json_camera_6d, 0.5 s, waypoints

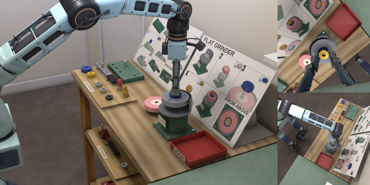R 132 -20 1368, 1 89 46, -11 46 -88, 31. Base. Camera 798, -2 -89 -46
{"arm": {"position": [0.132, -0.020, 1.368], "rotation": [0.994, 0.040, -0.105, -0.111, 0.463, -0.880], "gripper": 0.031}, "base": [0.000, 0.000, 0.000]}

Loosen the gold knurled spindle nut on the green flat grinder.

{"arm": {"position": [0.132, -0.019, 1.367], "rotation": [0.901, -0.214, 0.377, 0.433, 0.415, -0.800], "gripper": 0.022}, "base": [0.000, 0.000, 0.000]}
